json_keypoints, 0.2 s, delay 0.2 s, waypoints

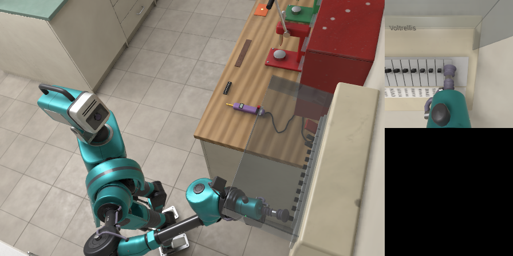R 381 -582 1535, 66 -67 34, -75 -63 22, 40. Camera 236 -724 2150, 8 55 -83, 91 -37 -15
{"arm": {"points": [301.5, -501.7, 1494.0, 403.5, -562.7, 1528.5, 358.8, -600.5, 1541.6]}}

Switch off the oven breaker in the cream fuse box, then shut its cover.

{"arm": {"points": [301.5, -501.6, 1488.8, 403.5, -562.6, 1523.2, 358.8, -600.4, 1536.3]}}
